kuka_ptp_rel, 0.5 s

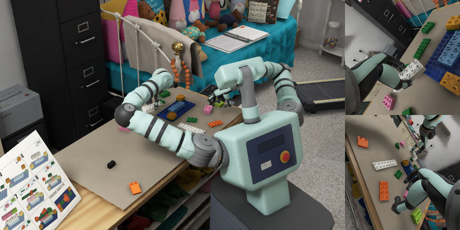R joints 106 64 -41 138 122 -103 88, 402 -59 95, 0 0 -100, 70 72 0, 28, tips 13 12 91, 13 67 91, 5 37 62. L joints 125 74 -82 112 107 -96 101, 594 176 86, -1 1 -100, -100 -9 1, 27, tips 12 -19 105, 20 -59 105, 5 -59 105. Torso joints 85. Base. Camera -896 1015 1092, 72 -46 -53, -54 -84 -1

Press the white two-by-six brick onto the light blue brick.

R: PTP_REL {A1 -0.14, A2 0.06, A3 -0.01, A4 0.11, A5 -0.08, A6 0.06, A7 -0.02}
R: GRIP(27.5)
L: PTP_REL {A1 9.15, A2 -22.75, A3 -8.84, A4 -11.16, A5 6.28, A6 -8.81, A7 27.04}
L: GRIP(11.9)
